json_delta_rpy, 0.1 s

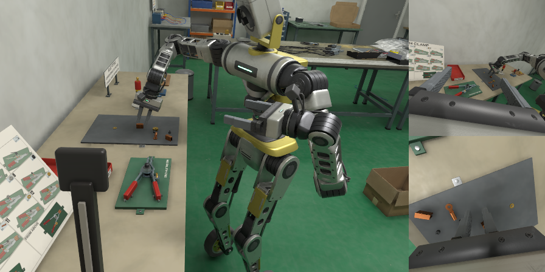R 365 -338 74, 28 -11 -95, 75 -60 29, 24. L 332 241 346, 41 -91 -7, -91 -41 2, 110. Base. Camera 802 756 648, -51 -72 -48, -83 55 6

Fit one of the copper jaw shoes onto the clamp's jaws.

{"right": {"position": {"x": -6.7, "y": -15.9, "z": -2.1}, "rotation": {"roll": -1.2, "pitch": 0.8, "yaw": 1.9}}}
